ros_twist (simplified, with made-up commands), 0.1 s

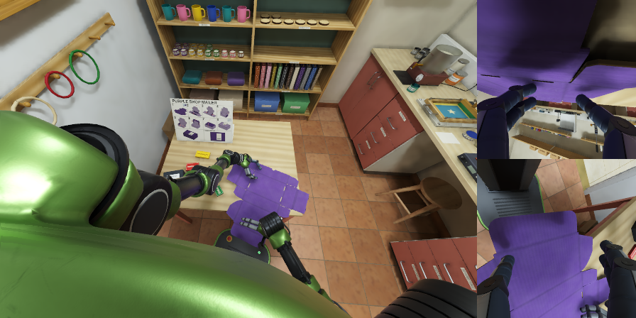R 216 -10 883, -1 49 -87, 7 87 49, 126, tips 0 -75 146, 12 74 147, -12 74 147. L 552 82 824, -13 -79 -60, 99 -13 -4, 60, tips 0 39 145, 12 -39 147, -12 -38 147. Base. Camera 88 25 1771, 47 19 -86, 38 -93 0

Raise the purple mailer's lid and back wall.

right_twist: {linear: {x: 0.053, y: -0.086, z: -0.031}, angular: {x: -0.09, y: 0.35, z: -1.74}}
right_gripper: {position: 0.126}
right_thumb: {thumb_x: 0.000, thumb_y: 0.000, thumb_z: 0.000}
right_index: {index_x: 0.000, index_y: 0.000, index_z: 0.000}
right_middle: {middle_x: 0.000, middle_y: 0.000, middle_z: 0.000}
left_twist: {linear: {x: 0.000, y: 0.000, z: 0.000}, angular: {x: 0.00, y: 0.00, z: 0.00}}
left_gripper: {position: 0.045}
left_thumb: {thumb_x: 0.000, thumb_y: 0.000, thumb_z: 0.000}
left_index: {index_x: 0.000, index_y: 0.000, index_z: 0.000}
left_middle: {middle_x: 0.000, middle_y: 0.000, middle_z: 0.000}
cmd_vel: {linear: {x: 0.000, y: 0.000}, angular: {z: 0.00}}
